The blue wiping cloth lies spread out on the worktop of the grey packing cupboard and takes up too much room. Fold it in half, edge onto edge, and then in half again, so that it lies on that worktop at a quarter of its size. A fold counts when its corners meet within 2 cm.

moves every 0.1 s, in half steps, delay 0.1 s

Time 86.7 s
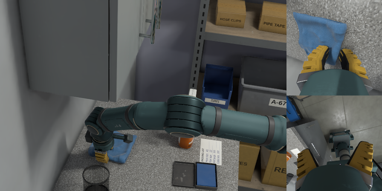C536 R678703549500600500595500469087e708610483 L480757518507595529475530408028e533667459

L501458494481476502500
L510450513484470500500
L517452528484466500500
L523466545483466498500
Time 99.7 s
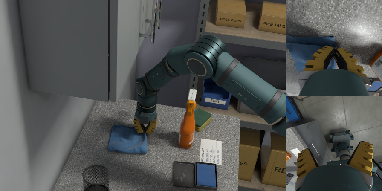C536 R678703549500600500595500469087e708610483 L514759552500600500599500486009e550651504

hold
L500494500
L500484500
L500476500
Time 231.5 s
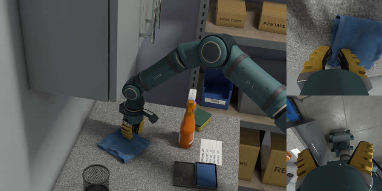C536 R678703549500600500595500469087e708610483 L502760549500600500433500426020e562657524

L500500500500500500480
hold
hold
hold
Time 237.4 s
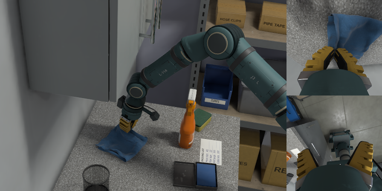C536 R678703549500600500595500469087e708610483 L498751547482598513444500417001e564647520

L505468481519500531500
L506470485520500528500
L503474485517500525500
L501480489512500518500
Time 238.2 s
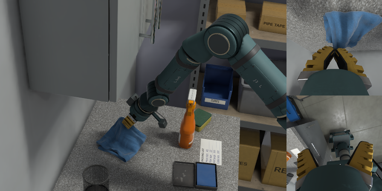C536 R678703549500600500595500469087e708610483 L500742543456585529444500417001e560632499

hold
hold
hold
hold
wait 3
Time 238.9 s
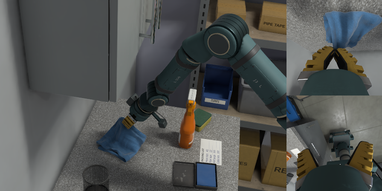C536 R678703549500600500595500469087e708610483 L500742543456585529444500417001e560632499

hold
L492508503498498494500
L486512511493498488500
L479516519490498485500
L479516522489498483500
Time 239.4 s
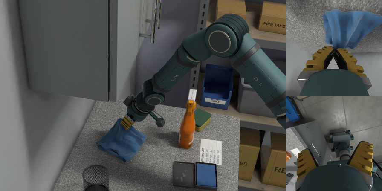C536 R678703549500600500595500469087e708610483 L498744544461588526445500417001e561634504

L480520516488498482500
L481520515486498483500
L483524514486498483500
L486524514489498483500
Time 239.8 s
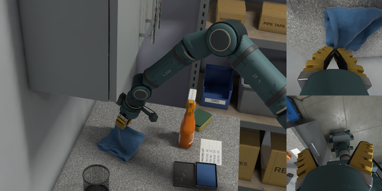C536 R678703549500600500595500469087e708610483 L494748548473595518446500416001e565642517

L489522511490498485500
L491518507493498488500
L497512505
L498504501499500498500
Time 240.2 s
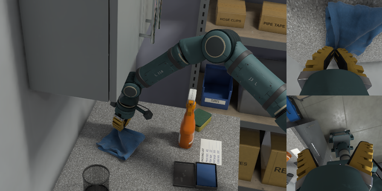C536 R678703549500600500595500469087e708610483 L491752550482598511447500415001e564652523

hold
hold
hold
L491502502500498500500
L484504502501496502500
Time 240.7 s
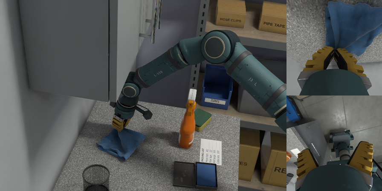C536 R678703549500600500595500469087e708610483 L491752550482598511447500415001e563653523

L481510502502496503500
L482512504
L488514504502498503500
L492514503
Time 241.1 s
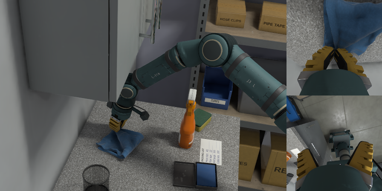C536 R678703549500600500595500469087e708610483 L488754551481597512449500414001e562656523

L496510501500498503500
hold
hold
hold
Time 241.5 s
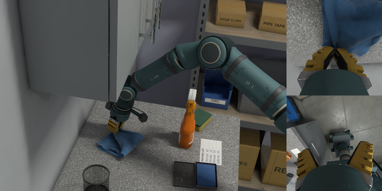C536 R678703549500600500595500469087e708610483 L487756551479597512450500414001e561658524

L504492499507500509500
L507486499513500520500
L510482497515500526500
L510484497515500526500
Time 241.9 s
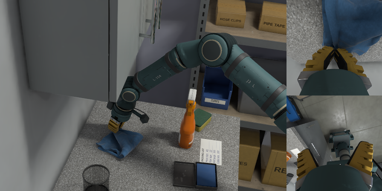C536 R678703549500600500595500469087e708610483 L487755551473595516450500413001e562654522

L508486497513500523500
L506490498511500520500
L507502499507500512500
L506514501
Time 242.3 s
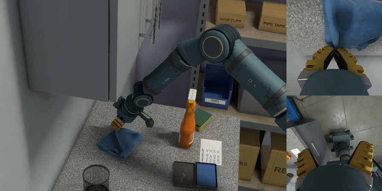C536 R678703549500600500595500469087e708610483 L489752550457587525450500414001e560646514

L503522500500500500500
L501520502
L502512499
hold
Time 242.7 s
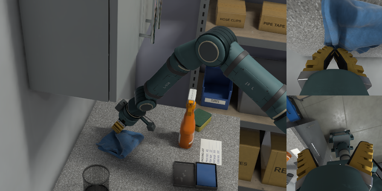C536 R678703549500600500595500469087e708610483 L490755551455586526450500413001e557647512

hold
hold
L500506500497500492500
L502510499493500488500
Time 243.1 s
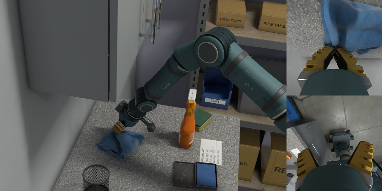C536 R678703549500600500595500469087e708610483 L490756550456586526450500413001e557647512

L504512502490502485500
L504510499489502483500
L504508499490502485500
L504506499493502488500
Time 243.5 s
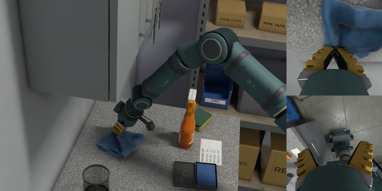C536 R678703549500600500595500469087e708610483 L491758550465591521449500414001e561651519

L504504499497500492500
L500502497498500497500
hold
L500500500
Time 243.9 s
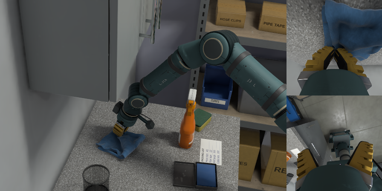C536 R678703549500600500595500469087e708610483 L491759550471594518449500414001e562653522

L501500502500500500514
hold
L500500500
hold
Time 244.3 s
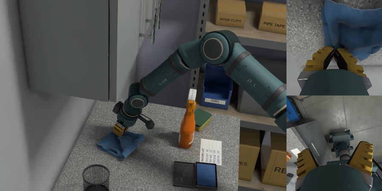C536 R678703549500600500595500469087e708610483 L491759550471594517448500414001e562653522

hold
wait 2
L500500500500500500497
hold
L500494500
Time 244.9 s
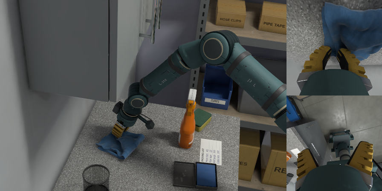C536 R678703549500600500595500469087e708610483 L491759550471594517448500414016e562653522

L500486500
L500478500
L500476500
L500476500
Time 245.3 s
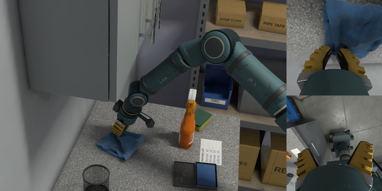C536 R678703549500600500595500469087e708610483 L491756550471594517448500414016e563652522

L501478502499500498540
L503484510494504489540
L506488518487510480540
L508492519482514474540
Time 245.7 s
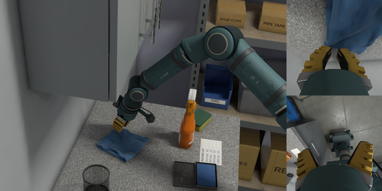C536 R678703549500600500595500469087e708610483 L492752551473595516448500415016e565650522

L508492519480514472540
L506492518480512472526
L508492517483510475500
L506496511489508486500
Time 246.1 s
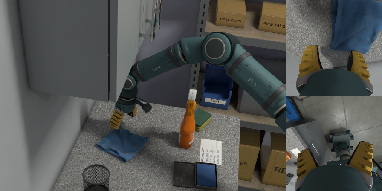C536 R678703549500600500595500469087e708610483 L493750555493600505440500420071e564658526

hold
hold
hold
L505500483509500508500
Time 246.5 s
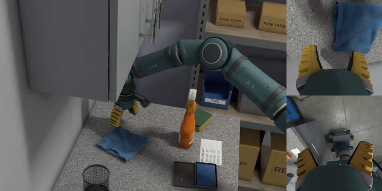C536 R678703549500600500595500469087e708610483 L494749556500600500437500422072e563661527

L508500468515500516500e509438480
L512498460515500519500e510432474
L510500467512500516500
L506502482507500509500
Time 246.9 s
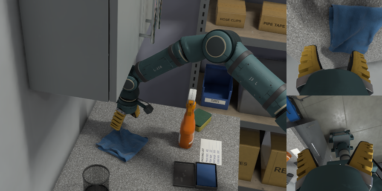C536 R678703549500600500595500469087e708610483 L495749551491599508437500422072e565652523

hold
hold
hold
L495506484496500495460
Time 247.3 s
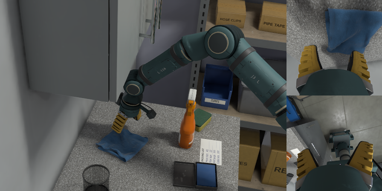C536 R678703549500600500595500469087e708610483 L496749549487599511437500423072e565648522

L488514469493500491460
L484522457489498486460
L485528458488500484500
L489536463489500486460
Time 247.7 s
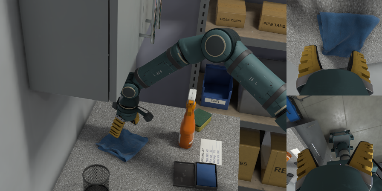C536 R678703549500600500595500469087e708610483 L494752543492600506437500422067e562652521

L490540472493500491469
L495538484496500495500
L498530491
L499516498
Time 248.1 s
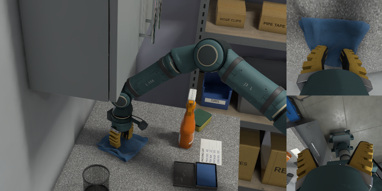C536 R678703549500600500595500469087e708610483 L492759537500600500437500422030e558660521

L500506500500502500500
L505504506500510500500
L511502514500522500497
L515502522500530500500
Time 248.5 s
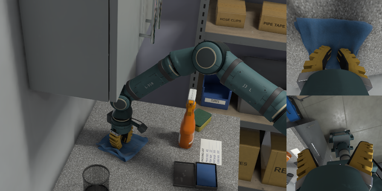C536 R678703549500600500595500469087e708610483 L492761537500600500435500424016e557661521

L517502525500534500500
L517502525500538500500
L519502524500538500500
L517502525500538500500
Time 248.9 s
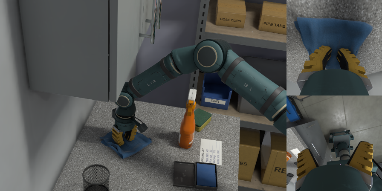C536 R678703549500600500595500469087e708610483 L495761541500600500419500441015e559660522

L518502526500538500500
L517502525500536500500
L517502525500536500500
L518502526500538500500
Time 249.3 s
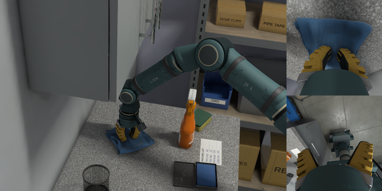C536 R678703549500600500595500469087e708610483 L499761546500600500407500464015e560659523

L517502525500538500500
L518502526500538500500
L518502526500538500500
L518502526500536500500
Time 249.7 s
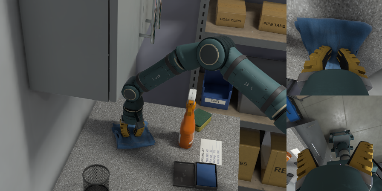C536 R678703549500600500595500469087e708610483 L502761551500600500401500489015e561658523

L517502525500536500500
L515502522500532500500
L511500517500526500500
L507488512502516499500
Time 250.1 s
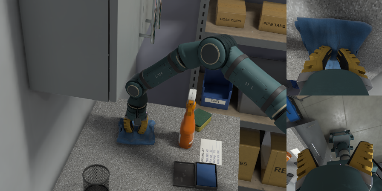C536 R678703549500600500595500469087e708610483 L505761556499600500401499514015e562658524

L501472512
L494460515
L489456521500500500534
L485460530
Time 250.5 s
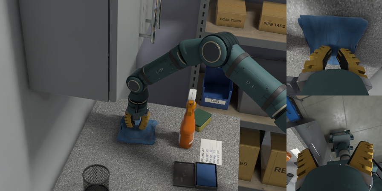C536 R678703549500600500595500469087e708610483 L506756558500600500402500521016e563656524

L483466534
L484476531
L487482526
L493492513
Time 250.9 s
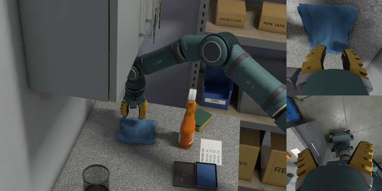C536 R678703549500600500595500469087e708610483 L502749565500600500402500521050e563657525

hold
hold
hold
L516502500500500503486
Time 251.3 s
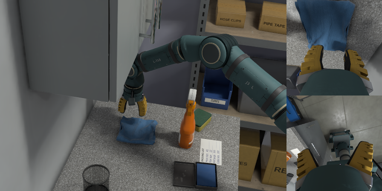C536 R678703549500600500595500469087e708610483 L501748566500600500402500521052e563658525

L530506499501498507500
L544506501502496509500
L551508500500496510500
L556510499501498512500
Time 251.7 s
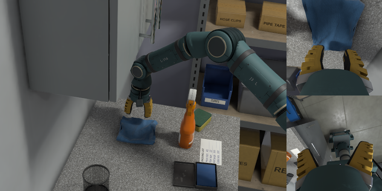C536 R678703549500600500595500469087e708610483 L508749566495600501402495519042e567653526

L558514500501498512500
L553520499502498509500
L544530501
L527536502
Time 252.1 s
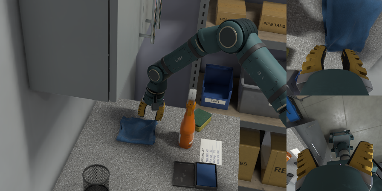C536 R678703549500600500595500469087e708610483 L519753566488599502402488517040e575647529

L513536500
L504530499
L502522499
L500512500
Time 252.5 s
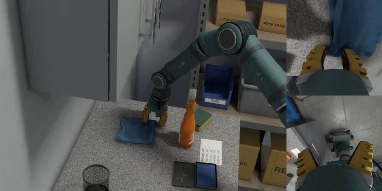C536 R678703549500600500595500469087e708610483 L522759566488599502402488518040e576650531

hold
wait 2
L501502502500500500486
L500502503500500500474
L500502503
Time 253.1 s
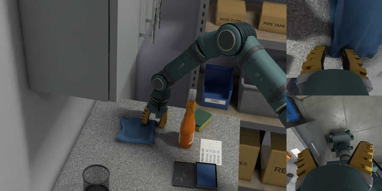C536 R678703549500600500595500469087e708610483 L522761566488599502402488517040e575651532

hold
hold
hold
hold
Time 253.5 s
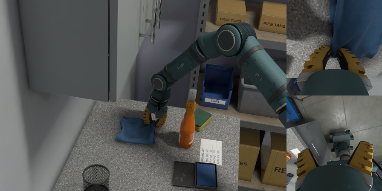C536 R678703549500600500595500469087e708610483 L522761567488599502402488518016e575651532

L500500500500500500492
L497500500500500500492
L497500500500500500495
L497500500500500500495
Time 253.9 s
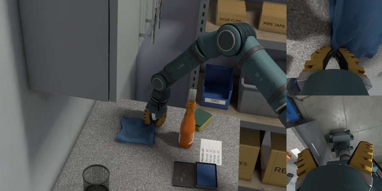C536 R678703549500600500595500469087e708610483 L522761567488599502402488517005e575651532

hold
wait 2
L500500500500500500509
hold
hold
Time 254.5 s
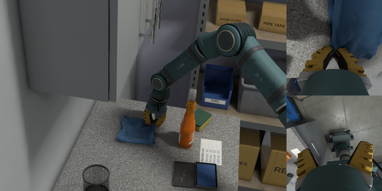C536 R678703549500600500595500469087e708610483 L522761567488599502402488517004e575651532

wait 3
L500500500500500500497
hold
L500496500
L500490500499500496500
L500482500498500491500e487494487
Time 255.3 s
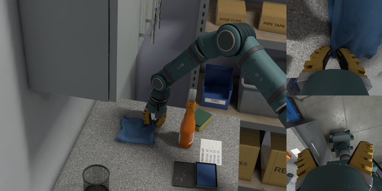C536 R678703549500600500595500469087e708610483 L522761567488599502402488517014e575651532

L500478500499500488500
L499478498497500487500
L498476501497500487500
L498478504497500490536
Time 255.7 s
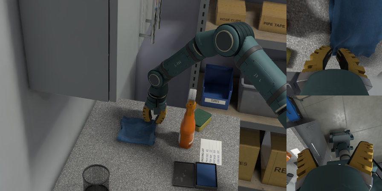C536 R678703549500600500595500469087e708610483 L522756566495600501402495518014e573650529

L497480505
L496482508
L495484509
L495488507
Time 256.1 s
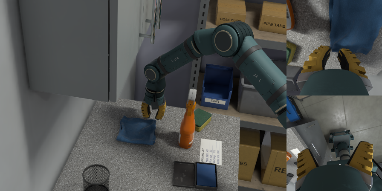C536 R678703549500600500595500469087e708610483 L521752567500600499402500518032e572649528

L497494502
hold
hold
hold
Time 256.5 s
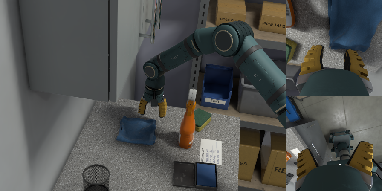C536 R678703549500600500595500469087e708610483 L520750568500600499402500518052e572649528

L502502503502514499500
L507504505502528499500
L507504505500534500500
L507504505500534500500
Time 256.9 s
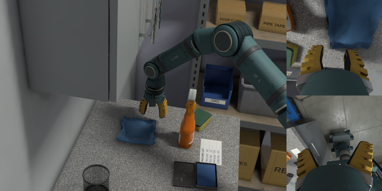C536 R678703549500600500595500469087e708610483 L521751569500600500405500530052e572649528

L506504508500534500500
L505504506500534500500
L507504505500534500500
L507504505500534500500
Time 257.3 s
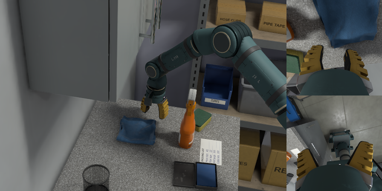C536 R678703549500600500595500469087e708610483 L522752570500600500415500553052e571649527

L505504506500534500500
L506504508500534500500
L508506507500536500500
L507504505501532502500
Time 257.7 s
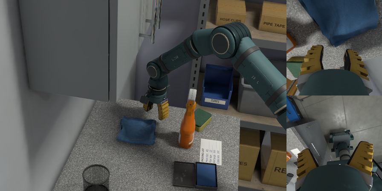C536 R678703549500600500595500469087e708610483 L524753572500600500430500572052e570650527

L502502503500520500500
L500500500500508500500
hold
hold
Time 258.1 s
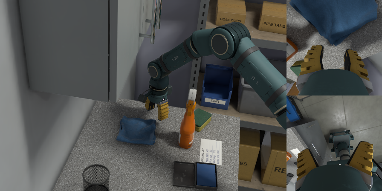C536 R678703549500600500595500469087e708610483 L524753572500600500440500580052e570650527

L478500502503506500478
L457500504504512502500
L436500502504516502500
L430502505505518503500
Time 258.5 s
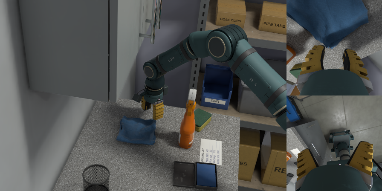C536 R678703549500600500595500469087e708610483 L519753573499600502444498583037e568651526

L424500504505520503500
L424500504505520503500
L424500504508518504500
L431500503507516502500
